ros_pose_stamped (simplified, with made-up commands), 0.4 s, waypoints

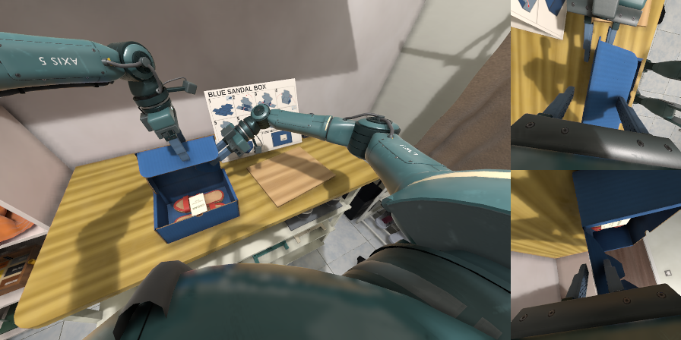R 543 -85 158, -1 86 -50, -100 0 0, 29. L 531 -11 235, -1 -15 -99, -100 4 0, 76. Base. Head -25 45. Camera 103 -34 524, 64 -30 -71, -42 -91 0
right_pose: {position: {x: 0.5429, y: -0.0848, z: 0.1578}, orientation: {x: -0.614, y: 0.612, z: 0.355, w: 0.350}}
right_gripper: {position: 0.0288}
left_pose: {position: {x: 0.5314, y: -0.0111, z: 0.2350}, orientation: {x: 0.690, y: -0.720, z: 0.053, w: 0.056}}
left_gripper: {position: 0.0763}
base: {forward: 0.0000, left: 0.0000, turn_left: 0.000}
head: {pan: -0.436, tilt: 0.787}

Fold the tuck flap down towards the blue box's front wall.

right_pose: {position: {x: 0.5411, y: -0.1005, z: 0.1578}, orientation: {x: -0.610, y: 0.616, z: 0.355, w: 0.350}}
right_gripper: {position: 0.0435}
left_pose: {position: {x: 0.5330, y: -0.0110, z: 0.2322}, orientation: {x: 0.690, y: -0.719, z: 0.055, w: 0.055}}
left_gripper: {position: 0.0762}
base: {forward: 0.0001, left: -0.0001, turn_left: 0.000}
